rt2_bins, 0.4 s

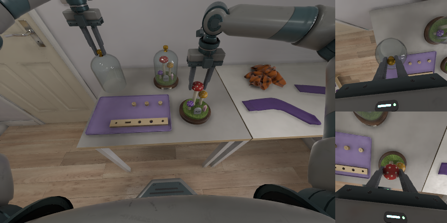R 556 -165 168, 0 0 -100, 1 -100 0, 57. L 747 309 248, -1 0 -100, 1 -100 0, 27. Base. Head -3 52. Camera 131 -3 535, 61 -3 -79, -5 -100 0

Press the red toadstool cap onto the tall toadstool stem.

0 128 127 121 128 128 128 161 128 128 128 128 128 128 255 128 128 128 128 128
